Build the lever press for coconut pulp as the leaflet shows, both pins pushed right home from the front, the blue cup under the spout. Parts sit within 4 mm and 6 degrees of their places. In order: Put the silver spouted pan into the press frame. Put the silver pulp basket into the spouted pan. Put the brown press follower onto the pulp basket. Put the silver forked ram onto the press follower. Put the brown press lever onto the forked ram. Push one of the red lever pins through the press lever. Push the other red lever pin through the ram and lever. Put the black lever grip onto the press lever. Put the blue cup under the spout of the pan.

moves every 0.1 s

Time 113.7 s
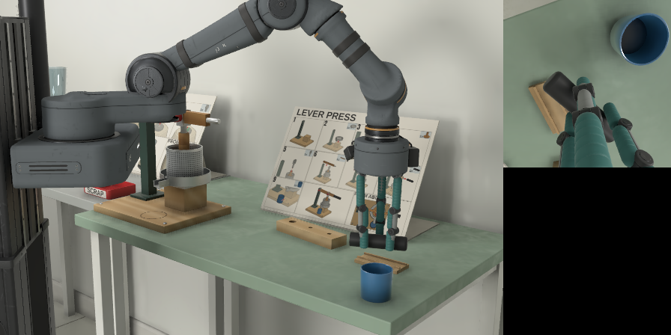C512 R559600550501600501470501404041e515491557

R470474533500506502500
R469475533500507502500
R469477534500506502500
R469477534501506502500e472478527
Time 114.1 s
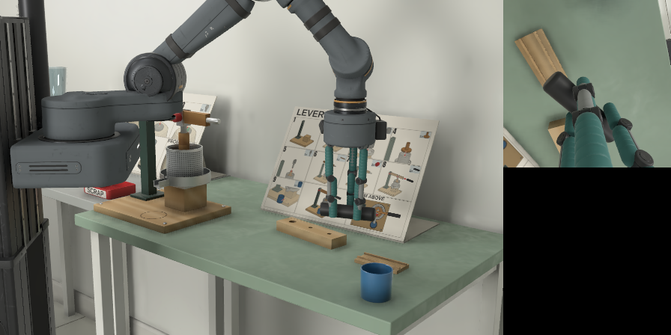C512 R545589564500600501462501408041e504478568

R469477534501506501500
R469478534500507501500
R469478534500507501500
R469478534500506502500
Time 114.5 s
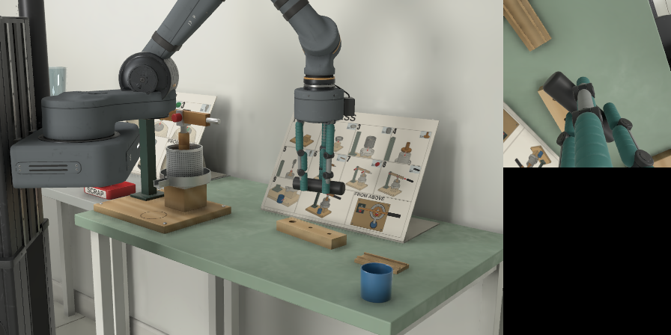C512 R531579579500600501453501412041e489468579

R469478535500506502500
R469479535500506501500
R469479535500506501500
R468479534500506501500
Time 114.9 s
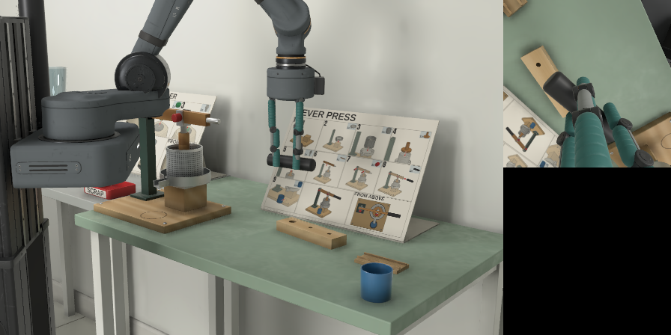C512 R517570594500600501445501417041e474461588

R469479534500506501500
R469479535500507501500
R468480535500506501500
R468481535501505501500
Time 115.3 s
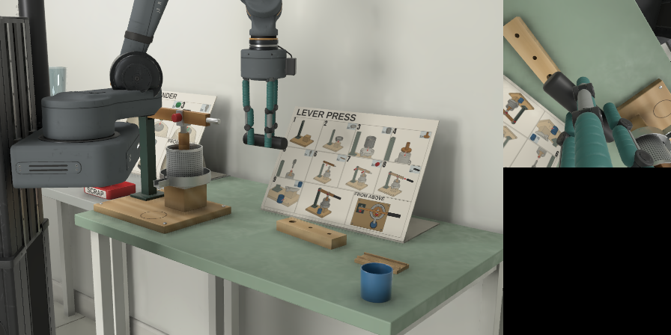C512 R503561608500600501437501422041e457457594

R469482534501505501500
R471484531500503501500
R476489526500501501500
R482494519
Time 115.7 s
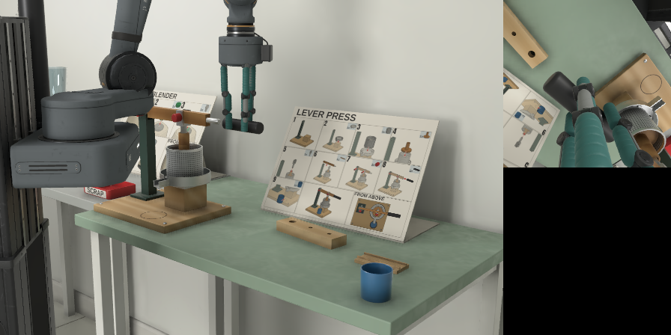C512 R491555621499600501434501425041e445455598

R491497510
hold
hold
hold
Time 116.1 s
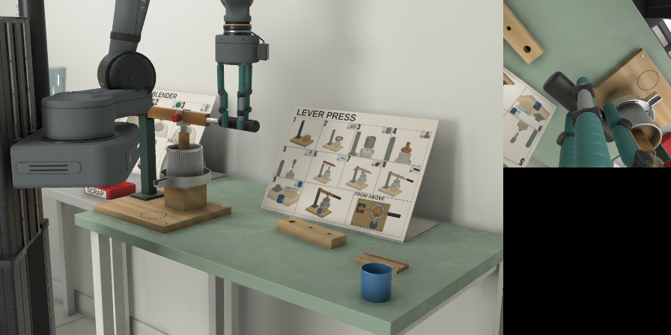C512 R490555622499600502434500425041e443455598

R499500500
R498500501500501500500
R497501502501502501500
R497501503
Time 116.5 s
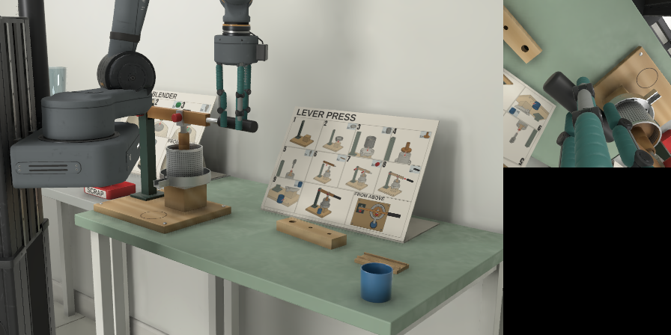C512 R489555623498600503433500426041e443455598

R497500502
R497500502
R496500503
R497500503
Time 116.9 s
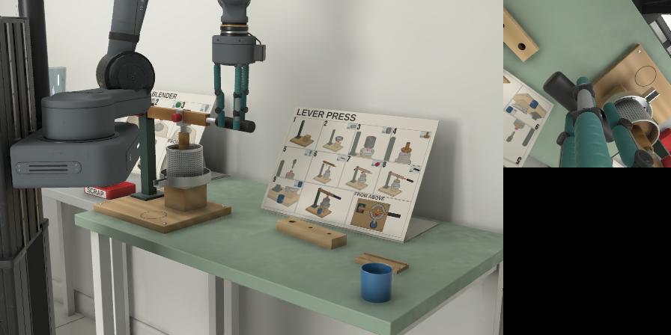C512 R487555624498600503433500426041e442455599

R497499503
R498499504
R498500505500499500500
R497500505
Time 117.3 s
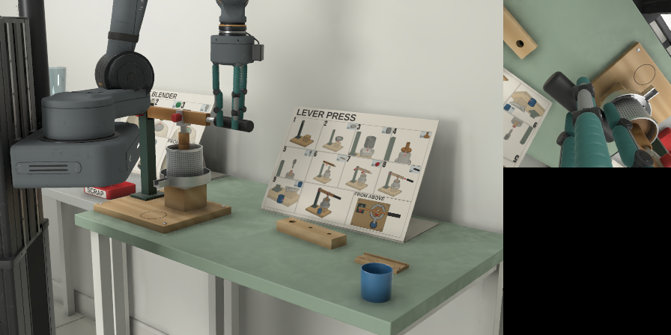C512 R486555625498600502433500425041e442455599

R497500505
R498499505500499500500
R498499505
R498500505501499500500
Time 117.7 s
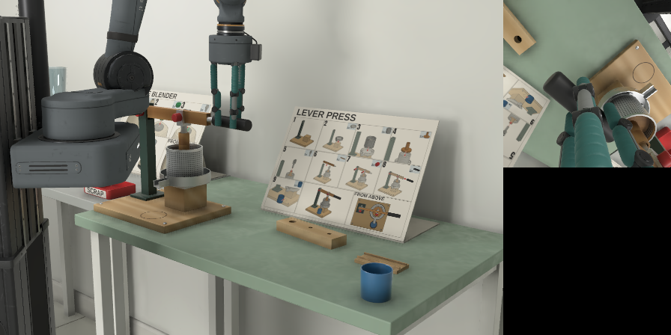C512 R485555627498600502434500425041e441455600

R498500505
R498500504500499500500
R497500504
R496500503500500500500
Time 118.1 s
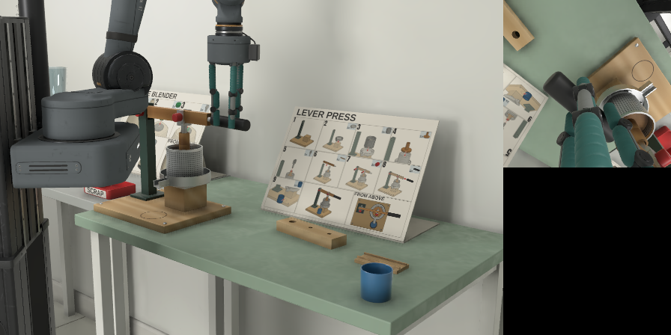C512 R484555629498600502435500424041e441455601

R495499502500501500500
R495499500500502500500
R495500500
R495500501
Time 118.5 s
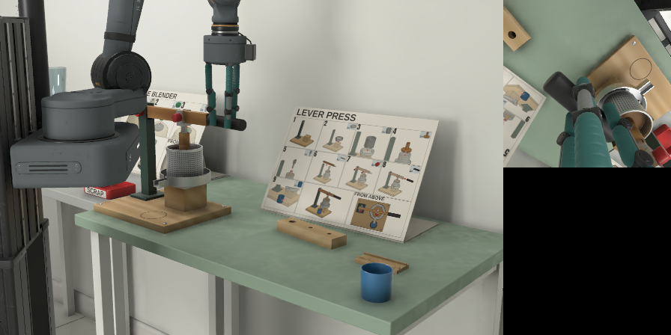C512 R482555630498600502434501425041e439455600

R495499503
R495499504
R496500504
R496500504
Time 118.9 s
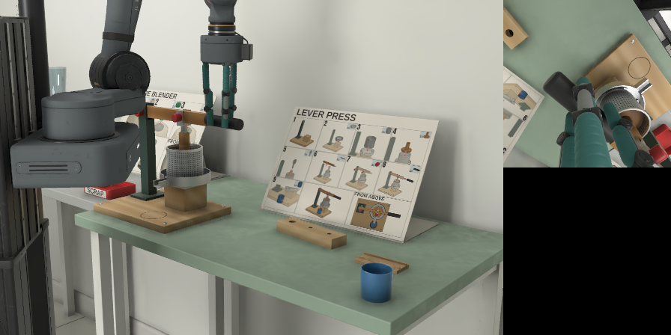C512 R480555631499600502434500425040e438455601

R495499505
R500500500
R500500500
hold
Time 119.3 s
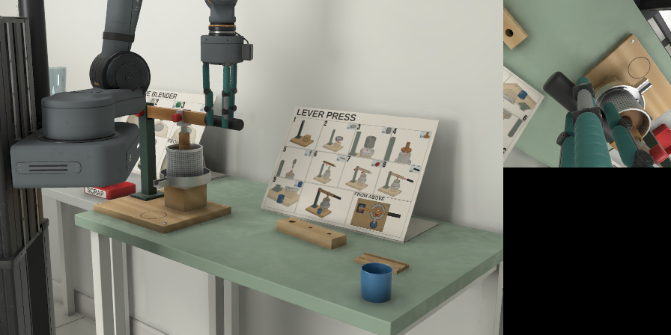C512 R480555631498600502434500425040e438455601

hold
hold
hold
R499500501500500500514
hold
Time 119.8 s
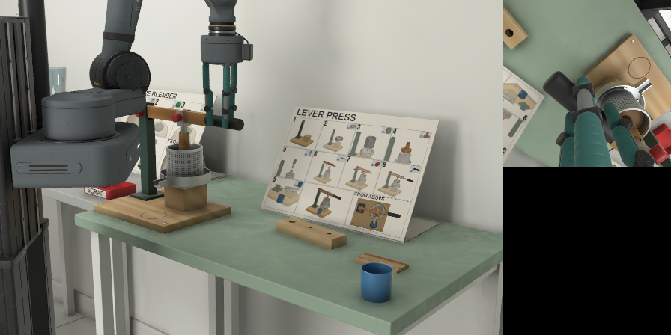C512 R480555631498600502434500425043e438455601

hold
hold
hold
hold
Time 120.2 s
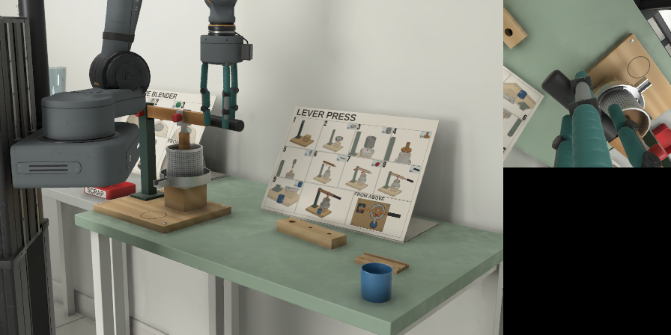C512 R480555631498600502434500425055e438455601

hold
hold
R500486500
R501472497
R503469482498503497500
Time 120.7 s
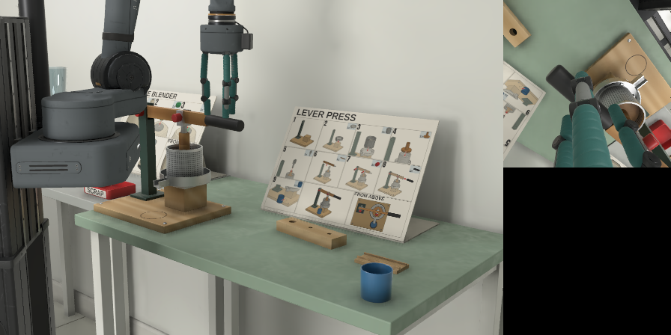C512 R480547629499600502434501425055e436455599

R507474466495506494500
R510485454493509491500
R512495448492510489500
R512501445491510489500e475502494
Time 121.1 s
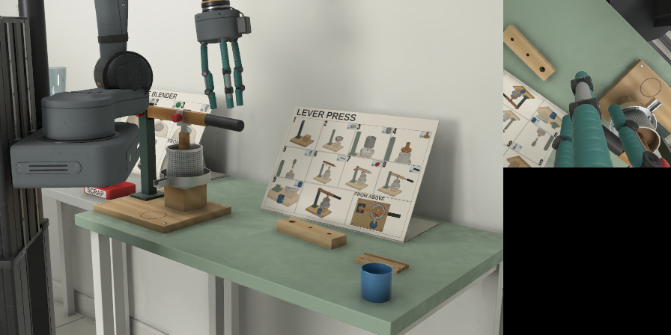C512 R485542610513599493425505434055e426454592

R512502445491510488500e475502502
R511501446492510488500e476501507
R510499449493509489500e480500510
R508497458495506493500e488500509
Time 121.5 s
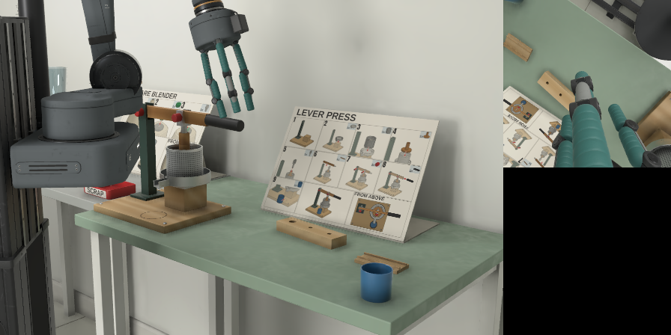C512 R490543588527594481418513444055e416455594

R505496470497503496500e495500507
R503498483
hold
hold
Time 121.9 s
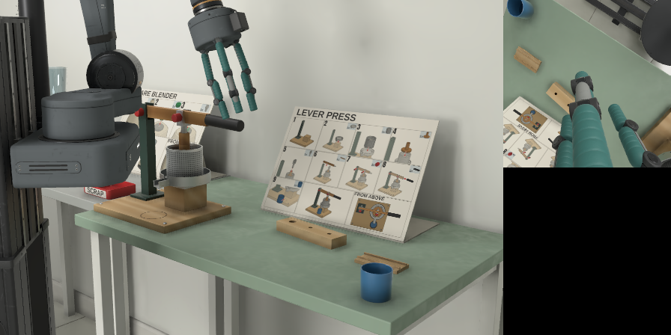C512 R492542582529593480417514445055e414455595

hold
B500500503
B501499514
B503497528
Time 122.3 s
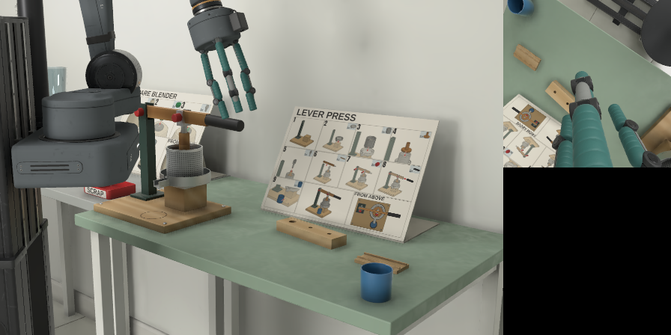C512 R491542584530593480419514443055e414455595

B505495543
B506494555
B506493563
B506492569
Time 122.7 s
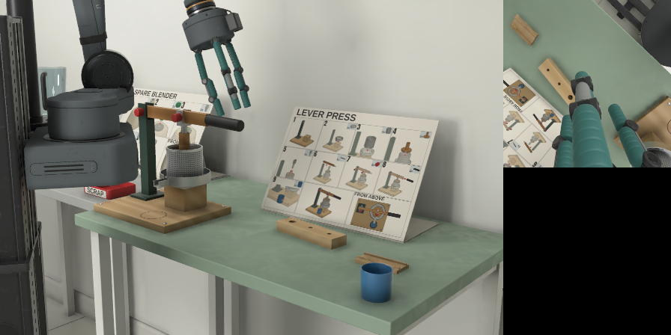C512 R488542596533593485430513430055e410455595

B506491572
B505491571
B505491566
B504492559
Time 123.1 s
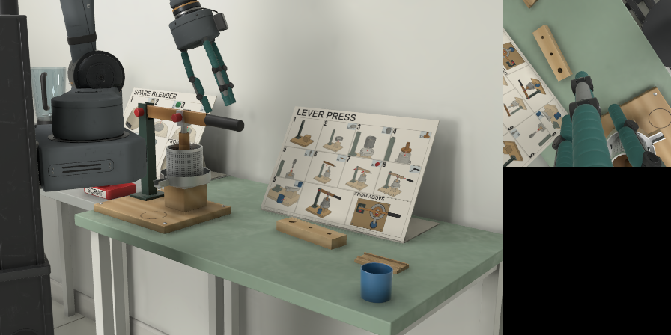C512 R481542610535593492446513417055e405455592

B503494549
B502496536
B500497521
hold
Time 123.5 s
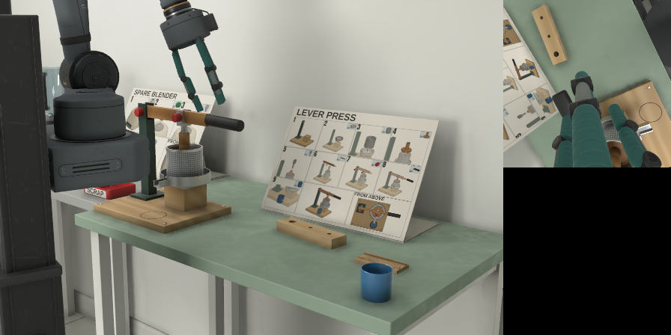C512 R476542615536593496454513412055e402455590

hold
hold
hold
hold
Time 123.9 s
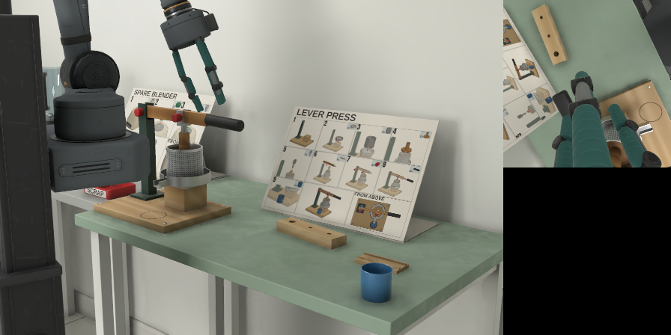C512 R476542615536593496454514412055e402455590

hold
hold
R509493493500500500534
R519487485e503499508
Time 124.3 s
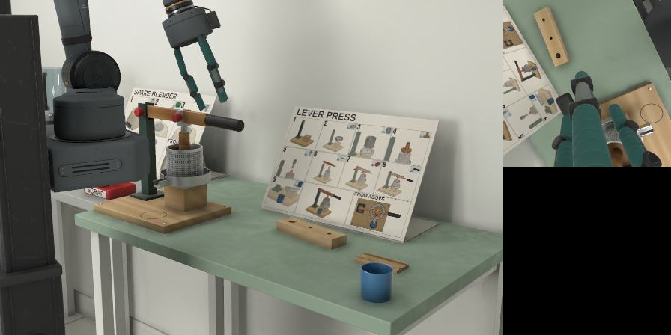C512 R479540613536593496454514412057e402455590

R530490475500501500500e512497514
R538498469499502499500e523497513
R542504466499502498500
R544507465498503497500
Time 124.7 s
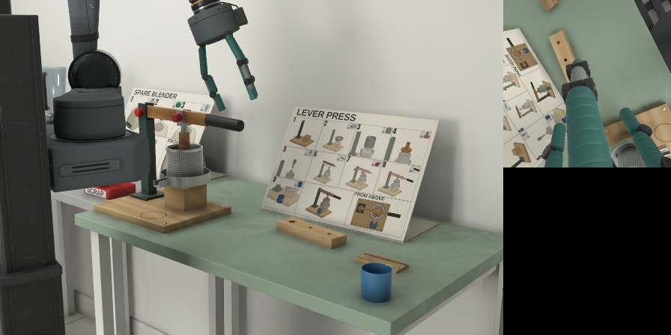C512 R496539601537593495452514413088e411454596

R543508465498503497500
R541509465498503498500
R540512465498503498500
R540514464497504499500
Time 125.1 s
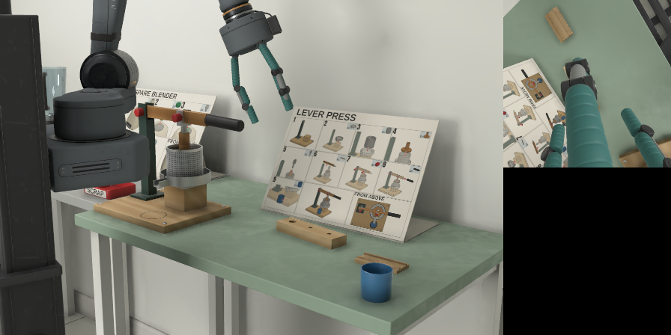C512 R514544586538592490448512415089e429454597

R538516463497504499500
R535518464498503500500
R533521463498503501500
R532523462497503502500
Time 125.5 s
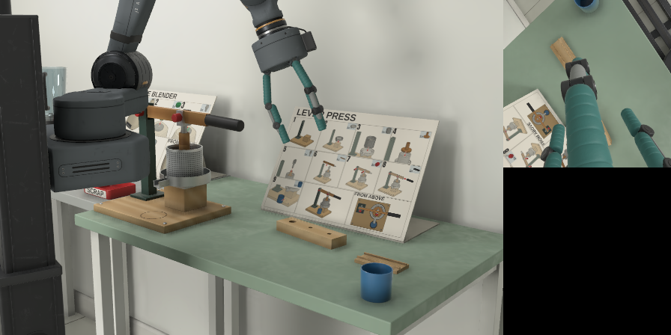C512 R530552569535592485443508418089e450457592

R529526462497503503500
R526528463497504503500
R524529462496504504500
R522531462496504505500
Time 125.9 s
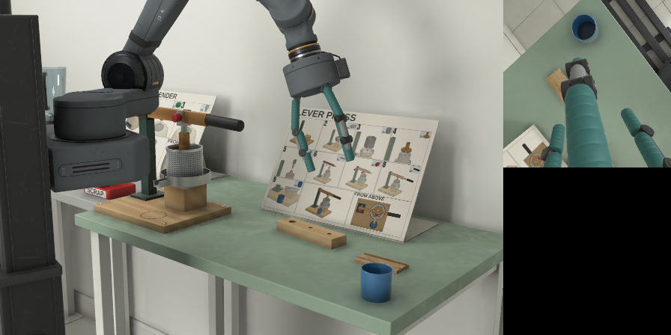C512 R541564553527594478439500421089e471464584

R521533463496504506500
R519534463496504506500e537537482
R518535464496504506500
R516536465496503506500
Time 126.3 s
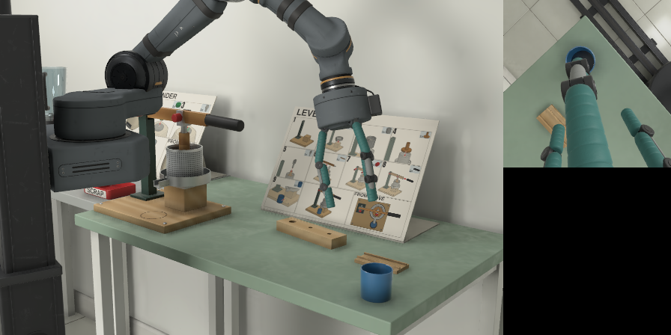C512 R549579537516595472434489425089e489478575

R517538466496503505500
R516539470497502503500
R511533480498501501500
R506525490
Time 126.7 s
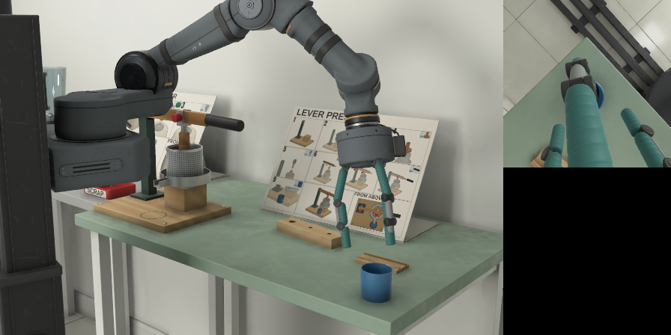C512 R555595525509594469433483428089e502491566

R504513497
R502504500
hold
hold
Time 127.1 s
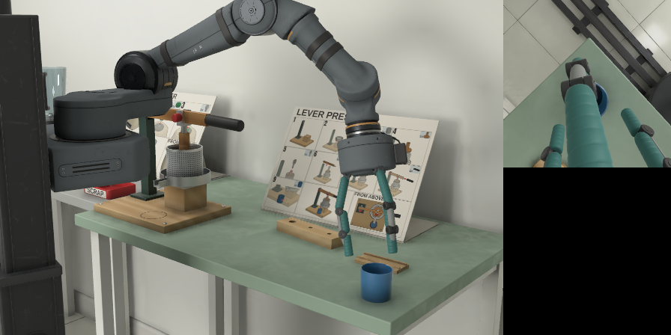C512 R556597524511594468433483428089e504494566

R500509501
R500518500
R500519500
R501516500
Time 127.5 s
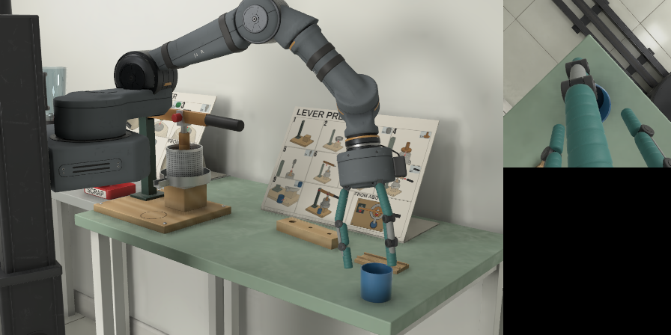C512 R556603524510594468433483428089e505497565

R500514500
R500514500
R500514500
R499513500
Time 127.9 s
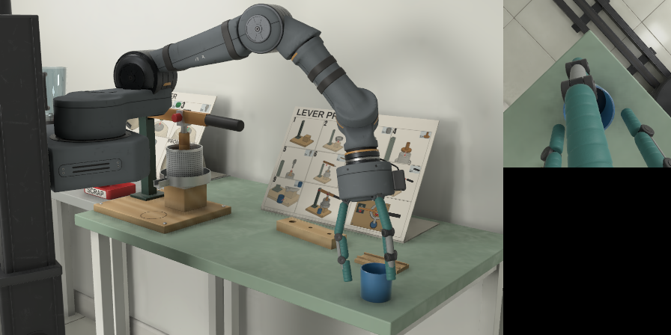C512 R556610524510594468433483428089e507502565

R500507500
hold
R500500500
R500500500500500500464
hold
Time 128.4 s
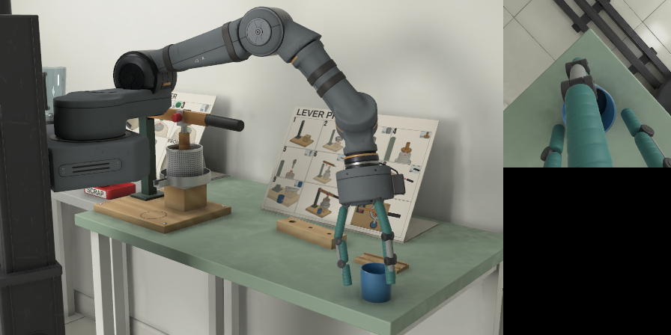C512 R556611524511594468433483428088e507503564

hold
hold
hold
hold
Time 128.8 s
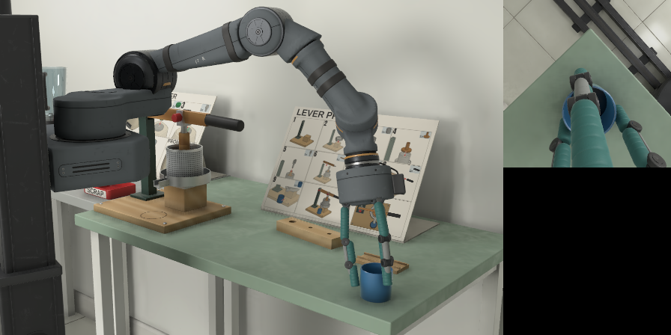C512 R556611524511594468433483428061e507503564

hold
hold
hold
hold
R499487501
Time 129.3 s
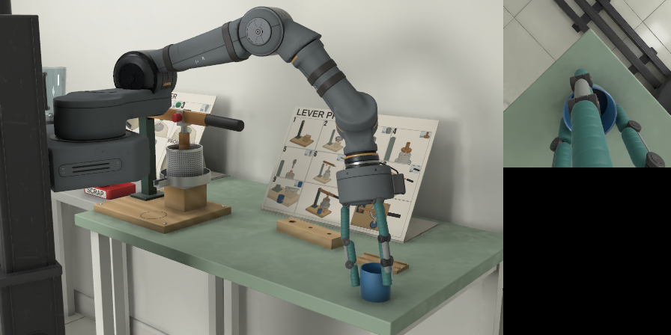C512 R556610524510594468433483428061e507503564

R497473502500501500500
R489462506500504500500
R480458509500508500500
R472460513500513500500
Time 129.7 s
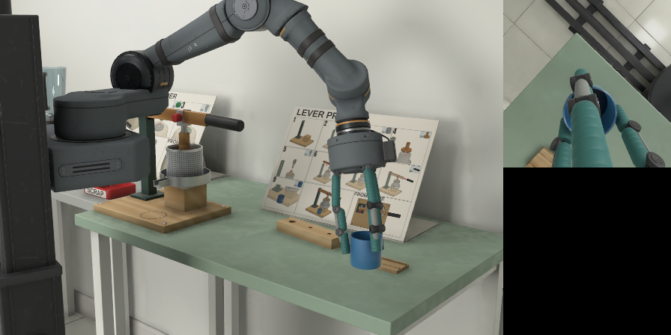C512 R550594527509594467427484433061e500492568

R467466515501517501500
R466474515500518501500
R467480514500519501500
R468483515500519501500
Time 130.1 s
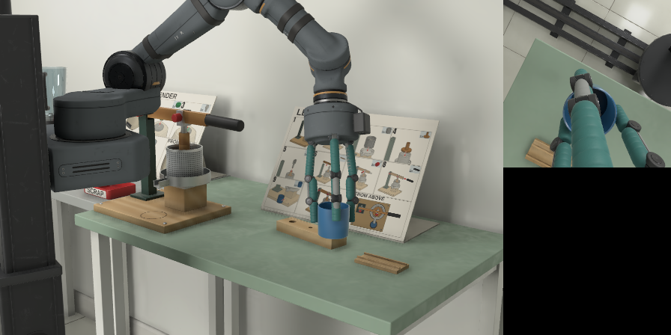C512 R535583533501594467412485455061e490482574

R468485515501519501500
R466486515500519500500
R466487515500519500500
R466488516500519501500
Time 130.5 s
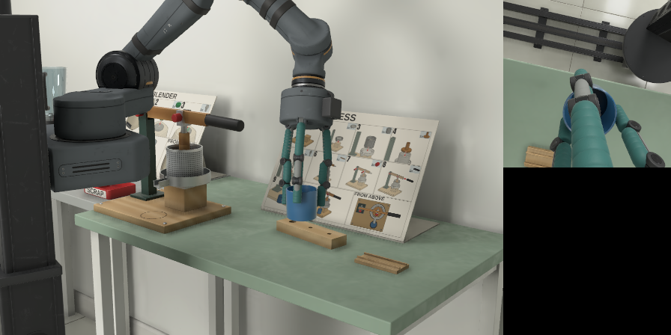C512 R520577540492595468403486481061e481475578

R465490516501519501500
R465491516501519501500
R465490516500519501500
R466491517500519501500
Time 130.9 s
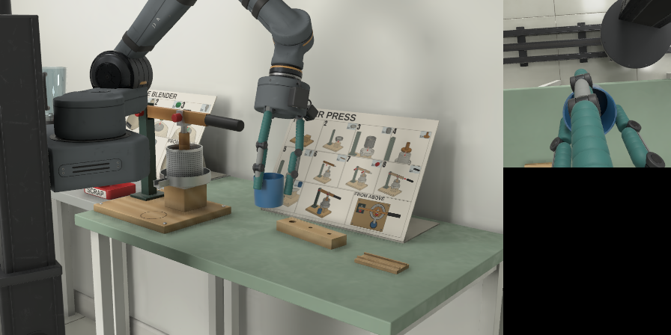C512 R505573546484595472401486509061e473470582

R466493518500519501500
R466494519501519500500
R466494519501519500500
R466495519500519501500
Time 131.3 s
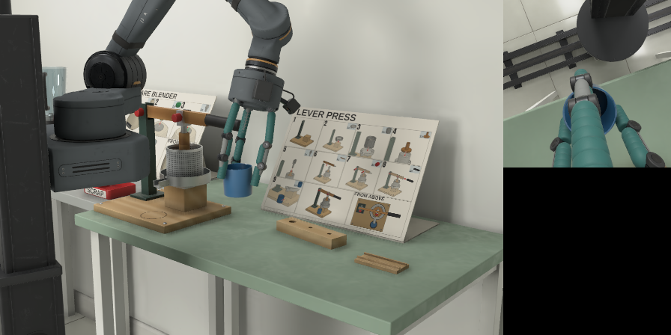C512 R490570554477595479408486536061e464466584

R467496520500519501500e478495506
R468498521501519501500
R468499522501518501500
R469500523500518501500
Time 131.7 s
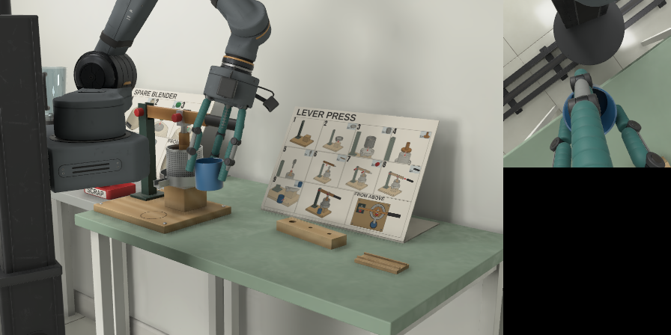C512 R476570563472595487422486561061e454463586

R470502525500519501500
R470503525500519500500
R471504525501518500500
R473507526501518500500
